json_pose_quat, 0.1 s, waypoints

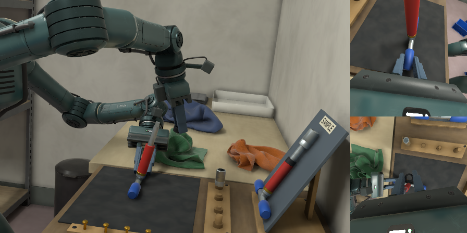R 533 -70 171, 28 17 -95, 16 -98 -12, 22. L 460 29 19, -15 -72 -67, -98 19 0, 23. Base. Camera 379 -1041 420, 14 96 -23, 99 -12 10
{"right": {"position": [0.533, -0.070, 0.171], "rotation": [0.073, -0.984, -0.072, -0.148], "gripper": 0.022}, "left": {"position": [0.460, 0.029, 0.019], "rotation": [0.313, 0.581, -0.707, 0.255], "gripper": 0.023}, "base": [0.000, 0.000, 0.000]}

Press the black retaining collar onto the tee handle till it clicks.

{"right": {"position": [0.523, -0.059, 0.182], "rotation": [0.072, -0.983, -0.074, -0.150], "gripper": 0.000}, "left": {"position": [0.460, 0.030, 0.019], "rotation": [0.316, 0.577, -0.709, 0.254], "gripper": 0.000}}
